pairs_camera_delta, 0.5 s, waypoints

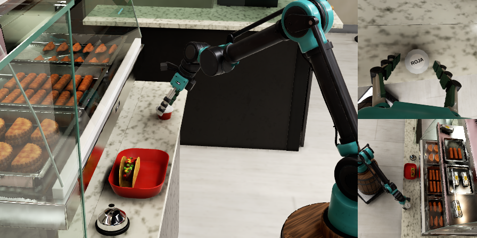R -50 -45 1982, -45 72 52, 35 -40 85, 91. Camera 1686, 1 -90 -43

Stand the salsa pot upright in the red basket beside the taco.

position x=-3 y=+3 z=+3
